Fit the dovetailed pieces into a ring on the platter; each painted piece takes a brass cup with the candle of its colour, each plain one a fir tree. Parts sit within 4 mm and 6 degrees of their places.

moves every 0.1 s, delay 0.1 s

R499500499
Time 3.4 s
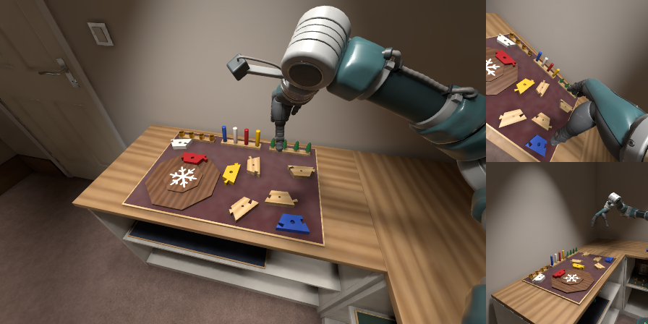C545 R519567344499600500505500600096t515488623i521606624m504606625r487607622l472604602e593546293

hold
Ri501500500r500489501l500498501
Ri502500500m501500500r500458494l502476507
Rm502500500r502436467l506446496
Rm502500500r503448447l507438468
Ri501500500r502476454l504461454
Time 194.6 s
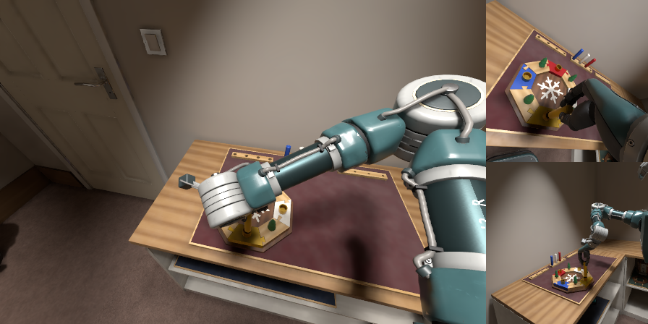C545 R500614316501600497546502589011t515533624i523556625m506562625r490543556l478542551e565538307

R498504500
R498504500
R499504499
R499505499
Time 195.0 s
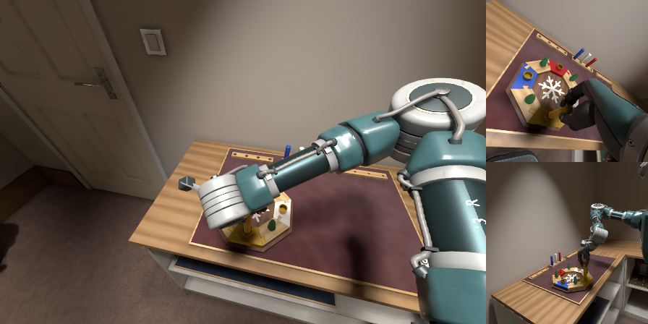C545 R500616316501600497546502589011t515533624i523556625m506562625r490543556l478542551e565539307

R499505499
R499505499
R499505499
R499505499
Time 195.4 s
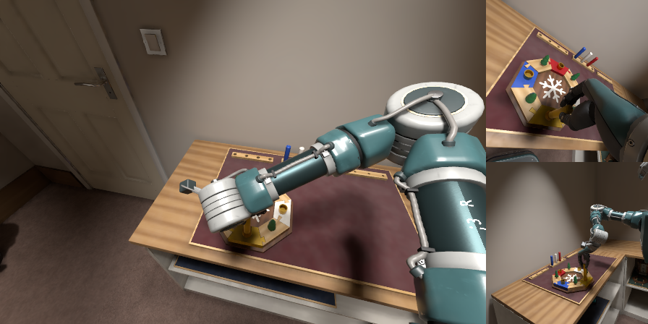C545 R500618316501600497546502589011t515533624i523556625m506562625r490543556l478542551e564541308

R499505499
R499504499
R499502499
Rt500511497
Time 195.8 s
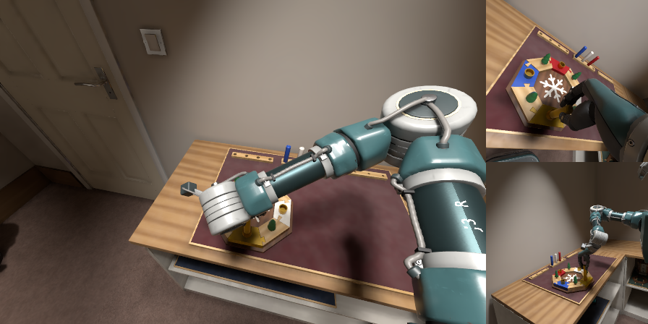C545 R500620316501600497546502589011t515533624i523556625m506561625r490543556l478542551e564542308

Rt500513496i499495498m500492497
Rt501515495i499494497m500491496
Rt501507498i500497499m500496498
R499500499t501500500i500501500m499500500
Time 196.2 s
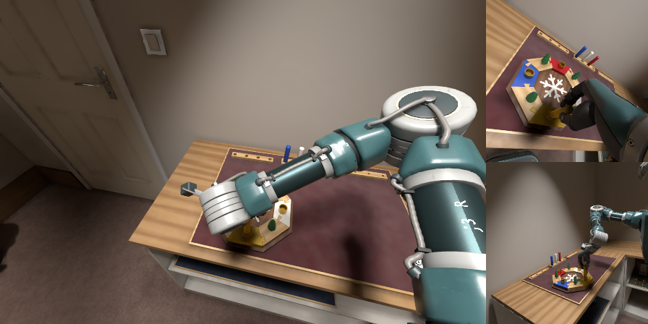C545 R500620316501600497546502589010t514533624i524556625m506561625r490543556l478542551e564542308

Rt500499500i500502501m500501500
Rt500498500i500502500m500502500
Rt500498500i500503500m500502500
Rt500497500i500503500m500503500
R499495499t500492500i500512500m500508500r500499502l501498502
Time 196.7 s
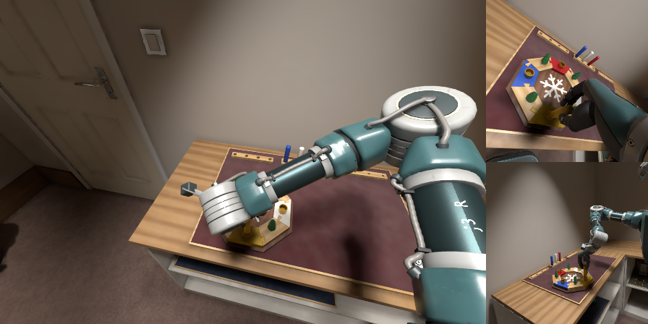C545 R500620316501600497546502589015t515530624i524558625m506564625r490543556l478542551e564542308

R499488499t500488500i500516500m500512500r500498506l501498503
R500480501t500491500m501509500r500499505l501498506e505484495
R503473505r500499503l500500504
R508473515r500500502l500500502
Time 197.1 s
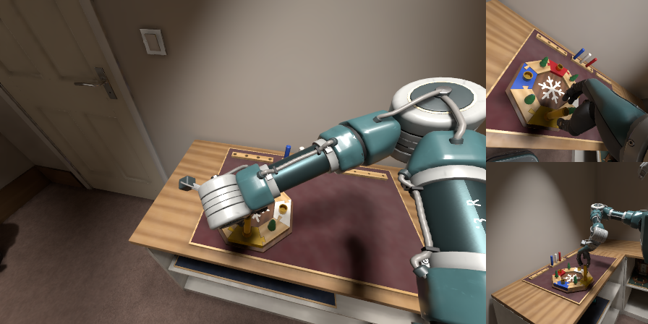C545 R500614317501600497546502589040t514520624i524574625m506575625r490541561l479539556e565539307

R515481528t501499500r500500502l500500502
R521490540501500501500r500500502
R526496549r500500502e528502488
R528499553r500500502l501500502e524503489
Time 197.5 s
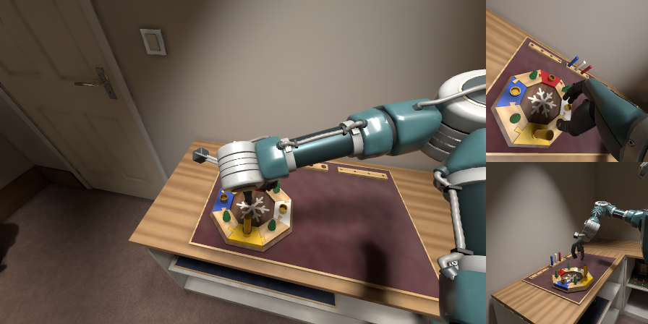C545 R506607328501600497546502589041t515519624i524575625m507575625r490541563l478539558e574535303

R528499555e520504491
R528499555501500500500e514507494
R529500555r500499501e511508496
R529500555e506509499
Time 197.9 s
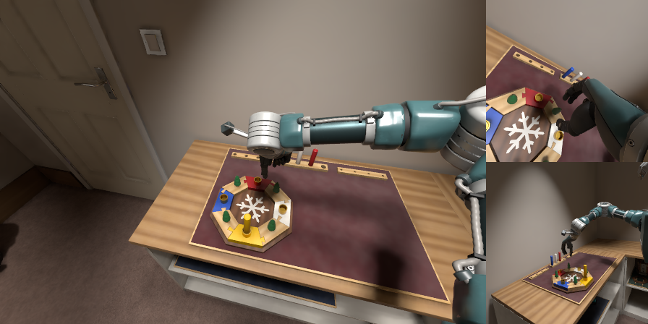C545 R520607354500600497546502589041t515519624i524575625m507575625r490541565l479539560e582537299

R529499554502500500500e501509502
R528501554e497509504
R528504554e491511508
R526510552501500501500
